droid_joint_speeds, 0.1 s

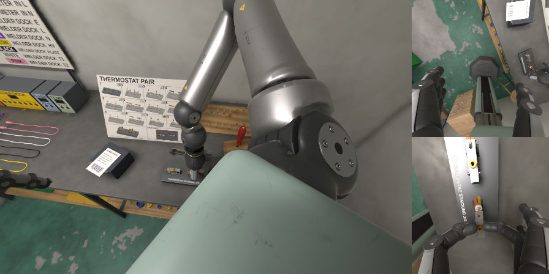R joints -60 136 21 139 -42 -17 -136, 318 -280 59, 1 -1 -100, 50 -87 1, 7, tips 0 -14 129, 23 77 145, 0 11 131, -23 77 145. L joints 146 28 -110 121 -71 46 -88, 398 102 402, 0 0 -100, 0 -100 0, 126, tips 0 76 145, 23 -74 147, 0 -74 147, -23 -74 147. Torso joints 779. Base. Head -52 52. Camera 100 -60 679, 38 -48 -79, -79 -62 0

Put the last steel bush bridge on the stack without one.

[0.01, -0.02, 0.00, -0.03, 0.02, 0.08, -0.04, 1.00, 0.000, 0.000, 0.000, 0.000, 0.000, 0.000, 0.000, 0.000, 0.000, 0.000, 0.000, 0.000, 0.00, 0.00, 0.00, 0.00, 0.00, 0.00, 0.00, 0.00, 0.000, 0.000, 0.000, 0.000, 0.000, 0.000, 0.000, 0.000, 0.000, 0.000, 0.000, 0.000, 0.000, 0.000, 0.000, 0.00, 0.00, 0.00]
